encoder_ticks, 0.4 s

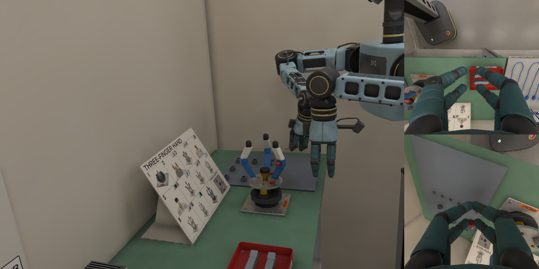R joints 91 30 -112 128 71 -94 13, 339 -135 174, 17 -34 -92, 7 94 -33, 0, tips 19 -4 130, 19 6 130, -19 11 131, -19 -11 131. L joints 82 86 -76 121 -87 96 104, 384 360 290, 0 0 -100, 35 94 0, 16, tips 19 16 131, 19 -16 131, -19 -17 131, -19 17 131. Torso joints 842. Base. Camera 645 1218 674, 4 -96 -29, -100 -1 -10
3085,2389,774,3505,2852,976,2198,0,19,-4,130,19,6,130,-19,11,131,-19,-11,131,2985,3028,1182,3423,1053,3136,3236,16,19,16,131,19,-16,131,-19,-17,131,-19,17,131,842,0,0,2048

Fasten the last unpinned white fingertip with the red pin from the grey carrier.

3057,2296,814,3465,2695,1014,2472,0,19,7,125,19,-11,121,-19,-9,121,-19,8,121,2983,3028,1179,3425,1051,3131,3237,16,19,16,131,19,-16,131,-19,-16,131,-19,17,131,844,0,0,2048
